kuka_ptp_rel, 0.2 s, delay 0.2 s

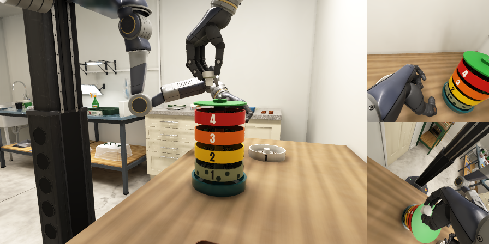R joints 14 96 -91 69 117 -104 -120, 459 -55 298, 22 -1 -98, -97 5 -22, 23, tips 15 29 123, 22 67 125, 4 68 126, -12 62 122, -28 65 110. L joints 1 7 24 97 48 -80 -8, 474 172 142, 0 -70 -71, -100 0 0, 31, tips 17 -15 110, 16 -79 110, 6 -44 74, -10 -40 66, -21 -39 60. Torso joints 722. Base. Camera 605 -563 268, -38 91 -16, 92 38 -1

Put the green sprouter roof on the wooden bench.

R: PTP_REL {A1 10.71, A2 -2.35, A3 -0.71, A4 6.53, A5 -1.04, A6 6.42, A7 9.62}
R: GRIP(8.7)
L: PTP_REL {A1 -2.35, A2 2.00, A3 -2.86, A4 6.30, A5 -9.44, A6 -2.87, A7 4.82}
L: GRIP(24.2)
L: SET_thumb({thumb_x 0.5, thumb_y -1.9, thumb_z -1.6})
L: SET_index({index_x -0.3, index_y 1.5, index_z 0.9})
L: SET_middle({middle_x -0.1, middle_y -0.2, middle_z -1.5})
L: SET_ring({ring_x 0.1, ring_y -1.0, ring_z -0.1})
L: SET_little({little_x 0.4, little_y -0.1, little_z -0.4})
